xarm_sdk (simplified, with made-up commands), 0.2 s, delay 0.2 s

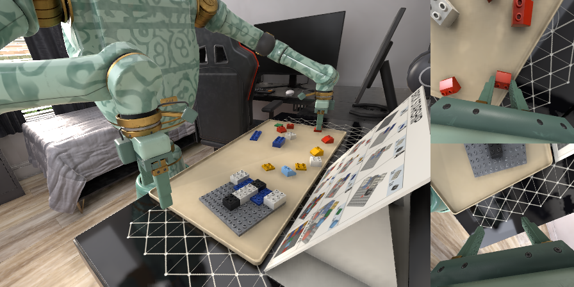R 401 -199 136, -1 0 -100, 99 -10 -1, 80. L 387 581 29, 0 0 -100, -34 94 0, 30. Base. Camera 730 -322 372, -69 59 -42, 67 74 -7
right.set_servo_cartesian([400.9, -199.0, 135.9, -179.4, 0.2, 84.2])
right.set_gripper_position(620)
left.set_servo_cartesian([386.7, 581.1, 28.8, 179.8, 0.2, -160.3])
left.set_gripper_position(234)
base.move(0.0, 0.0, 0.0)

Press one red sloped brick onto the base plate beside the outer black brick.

right.set_servo_cartesian([401.0, -199.2, 135.9, -179.4, 0.2, 84.2])
left.set_servo_cartesian([388.4, 565.5, 62.4, 179.9, -0.2, -158.8])
left.set_gripper_position(157)
base.move(0.1, -0.1, 0.0)
